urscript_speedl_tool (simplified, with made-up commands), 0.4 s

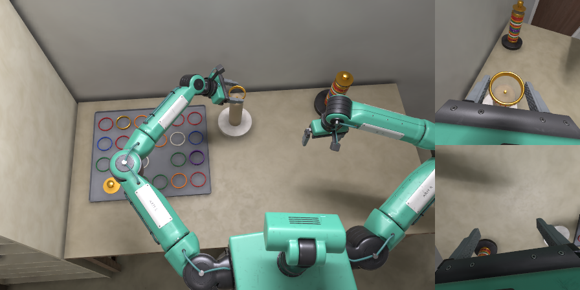R 359 1210 566, 0 100 0, -99 0 -15, 110. L 73 1264 793, 79 58 20, 24 1 -97, 67. Base. Camera 2281, 0 91 41, 100 0 0

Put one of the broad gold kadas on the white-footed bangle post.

right: speedl(in_tool([0.000, 0.000, 0.000, 0.00, 0.00, 0.00]), a=5)
right: rq_move(0)
left: speedl(in_tool([-0.067, -0.001, 0.051, 0.00, 0.00, 0.00]), a=5)
left: rq_move(125)
set_base([0.000, 0.000, 0.000])
